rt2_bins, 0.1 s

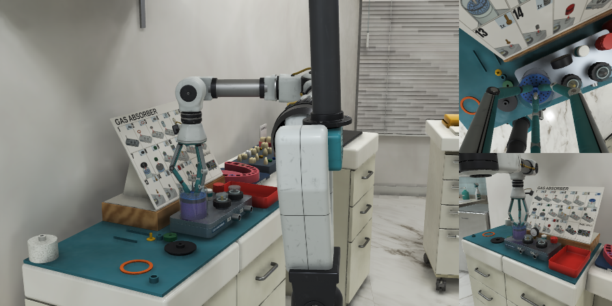R 392 -533 132, 0 0 -100, -94 -35 0, 14, tips 0 -13 198, 12 6 199, -12 7 199. Base. Camera -52 1100 665, 19 -95 -24, -98 -20 -1

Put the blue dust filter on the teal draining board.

0 128 128 136 128 128 128 255 128 128 128 128 128 128 128 128 128 128 128 128
